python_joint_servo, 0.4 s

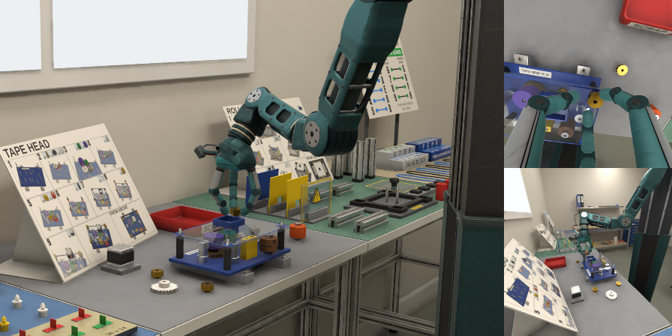R joints 55 20 84 41 -103 96, 372 -294 957, 0 0 -100, -77 -63 0, 35, tips 0 -24 152, 25 15 154, -21 12 152. Torso joints 835. Base. Camera 200 1552 1401, 7 -98 -19, -100 -8 3
arm.servo_j([0.957, 0.348, 1.462, 0.716, -1.796, 1.667])
arm.gripper.move(0.035)
arm.move_thumb(0.000, -0.024, 0.152)
arm.move_index(0.025, 0.015, 0.154)
arm.move_middle(-0.021, 0.012, 0.152)
torso.move(0.835)
base.move(0.000, 0.000, 0.000)

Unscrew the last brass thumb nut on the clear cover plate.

arm.servo_j([0.955, 0.383, 1.400, 0.716, -1.779, 1.654])
arm.gripper.move(0.031)
arm.move_thumb(0.000, -0.025, 0.152)
arm.move_index(0.020, 0.011, 0.152)
arm.move_middle(-0.022, 0.012, 0.152)
base.move(0.000, 0.000, 0.001)
